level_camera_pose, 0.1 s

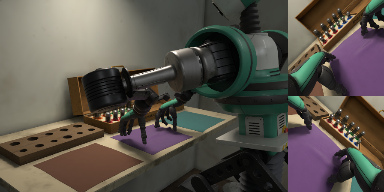R 111 400 1217, -2 100 -6, -84 2 54, 75, tips 14 5 127, 25 96 127, 5 93 128, -11 62 116, -21 44 95. L -24 399 1069, 4 100 3, 60 0 -80, 96, tips 15 12 123, 21 -106 124, 4 -107 125, -13 -107 122, -27 -101 104. Base. Camera 1209, 0 21 98, 100 -2 0
R528600554498600494416502554075t500500500i500500500m500500500r500500500l500500500 L494600517504600503560500420096t500500500i500500500m500500500r500500500l500500500 B500500500

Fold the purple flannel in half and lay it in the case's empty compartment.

R528600554498600494416502554096t501484497i497510497m499511498r499542506l493557509 Li501499499l499497498
